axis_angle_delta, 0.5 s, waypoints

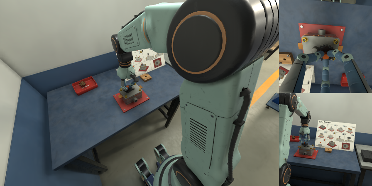R 440 -5 123, 1 1 -100, 43 90 1, 11, tips 0 -12 145, 12 7 146, -13 8 146. Camera 45 168 554, 55 -36 -76, -55 -84 0

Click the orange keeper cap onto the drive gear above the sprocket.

position: 0.0 0.0 0.5; rotation: -0.26 0.97 -0.05 0.3; gripper: 1.5; thumb: 0.0 2.2 -1.3; index: -2.8 -1.6 -2.1; middle: 2.8 -1.7 -2.1
